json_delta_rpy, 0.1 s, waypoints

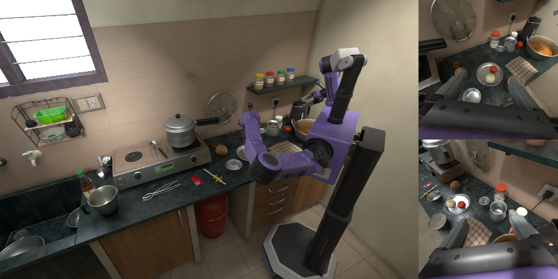R 296 -464 360, 78 22 -59, 35 -93 12, 89. L 450 81 386, 36 -72 -60, -92 -38 -10, 94. Base. Camera -5 1022 974, 53 -65 -55, -79 -61 -5

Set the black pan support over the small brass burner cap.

{"right": {"position": {"x": 14.2, "y": 7.8, "z": 5.9}, "grip": 0.84}, "left": {"position": {"x": 1.5, "y": 1.1, "z": -0.4}, "rotation": {"roll": 0.0, "pitch": 0.1, "yaw": 0.0}}, "base": {"forward": 0.2, "left": 0.0, "turn_left": 0.0}}
